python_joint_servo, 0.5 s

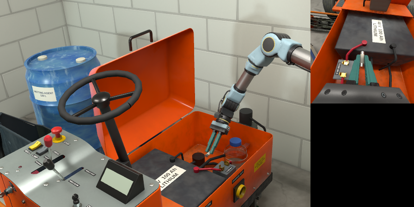R joints 64 74 18 84 -136 -44 -141, 640 -454 60, 52 52 -68, 71 -70 0, 12. Torso joints 504. Camera 879 999 1060, -1 -89 -45, -99 5 -9
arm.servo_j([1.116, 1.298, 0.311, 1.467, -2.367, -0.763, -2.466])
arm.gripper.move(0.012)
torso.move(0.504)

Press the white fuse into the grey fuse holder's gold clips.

arm.servo_j([1.165, 1.305, 0.301, 1.506, -2.370, -0.760, -2.523])
arm.gripper.move(0.000)
